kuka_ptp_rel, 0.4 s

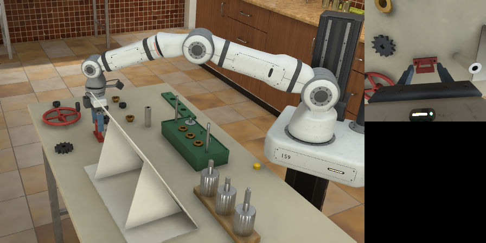R joints 72 69 43 0 68 -36, 291 -707 57, 0 0 -100, 58 81 0, 61. Torso joints 510. Base. Camera 1325 170 776, -79 -40 -47, -47 88 4

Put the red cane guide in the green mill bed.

PTP_REL {A1 -0.01, A2 0.02, A3 -0.08, A4 -0.01, A5 0.05, A6 0.01}
GRIP(33.6)
